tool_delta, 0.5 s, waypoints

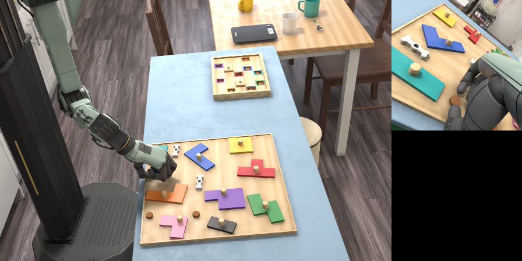R -216 1038 1095, 2 100 0, 100 -2 -5, 14, tips 22 33 129, 23 80 131, 8 53 90, -13 49 80. Base. Camera 1848, -5 61 79, 100 9 0

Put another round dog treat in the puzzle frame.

R500500501500500500492t500505500i501494500m500500500r500500500
